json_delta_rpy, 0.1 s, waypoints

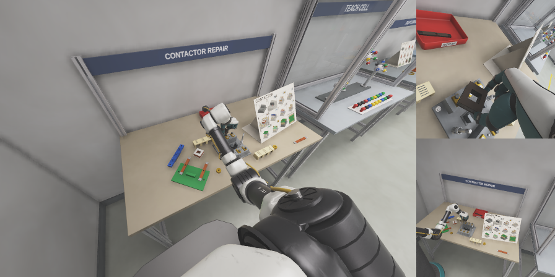R 512 -445 154, 0 0 -100, 38 -93 0, 28, tips 16 18 124, 15 76 125, 6 45 62, -10 43 56, -22 42 51. Base. Head -31 46. Camera 61 -44 709, 59 -36 -72, -52 -85 0

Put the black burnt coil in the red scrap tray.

{"arm": {"position": {"x": 0.4, "y": -0.6, "z": 0.2}, "rotation": {"roll": -0.3, "pitch": -0.1, "yaw": -0.6}, "grip": 0.13, "thumb": {"thumb_x": 2.4, "thumb_y": 32.4, "thumb_z": -8.9}, "index": {"index_x": 4.2, "index_y": -31.8, "index_z": -9.9}, "middle": {"middle_x": 0.0, "middle_y": 0.0, "middle_z": -0.1}, "ring": {"ring_x": -0.3, "ring_y": -1.4, "ring_z": 1.5}, "little": {"little_x": 0.7, "little_y": -1.0, "little_z": 0.8}}, "base": {"forward": -9.4, "left": -46.3, "turn_left": 4.8}, "head": {"pan": 0.5, "tilt": 0.0}}
